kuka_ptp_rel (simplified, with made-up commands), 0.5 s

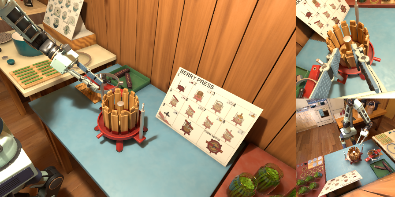R joints -18 18 21 126 -66 72 141, 446 28 263, 41 -71 -58, -86 -51 1, 31. Torso joints 330. Base. Camera 79 -570 787, 58 48 -66, 68 -73 7

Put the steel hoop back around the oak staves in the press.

PTP_REL {A1 -10.28, A2 14.08, A3 4.60, A4 -7.09, A5 -3.24, A6 11.76, A7 -21.56}
GRIP(34.1)
